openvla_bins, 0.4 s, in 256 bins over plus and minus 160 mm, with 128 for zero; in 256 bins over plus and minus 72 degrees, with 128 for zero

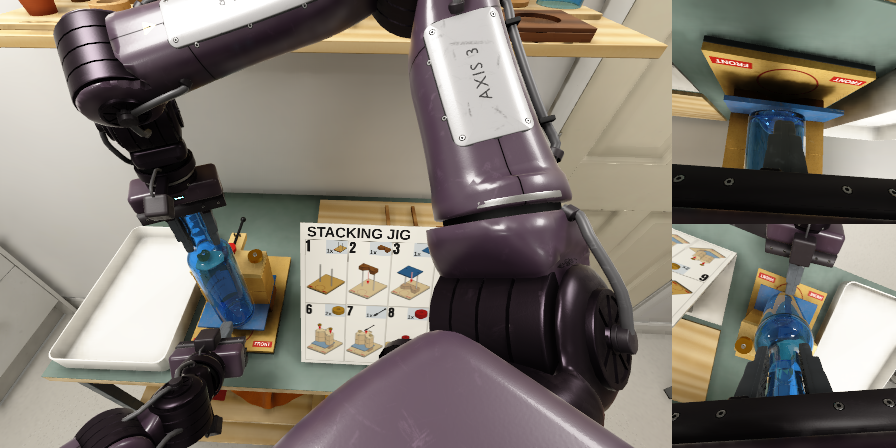R -217 25 495, 1 71 71, -93 27 -26, 30. L -215 206 603, -7 -18 98, -100 6 -6, 0. Base. Head -49 46. Camera 1513, 0 -70 -72

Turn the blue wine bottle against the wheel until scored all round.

129 128 128 128 121 121 36 128 128 128 128 128 128 0 128 128 128 128 128
